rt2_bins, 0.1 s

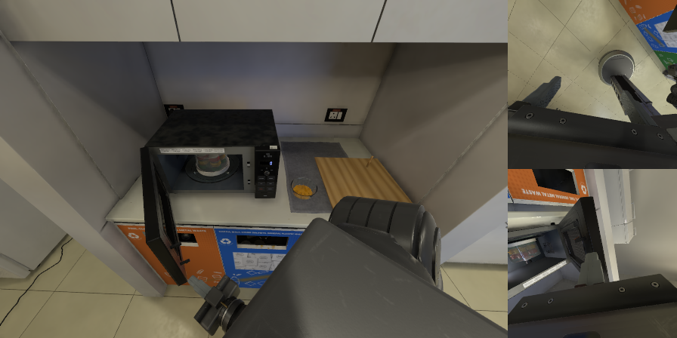R 356 -91 1029, 98 15 -14, -15 99 0, 0. L 350 329 1321, 0 0 -100, -34 -94 0, 110. Base. Head -48 40. Camera 106 -64 1593, 51 -57 -64, -74 -67 0

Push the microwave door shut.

0 135 142 128 128 128 127 255 128 128 128 128 128 128 0 128 128 128 128 128
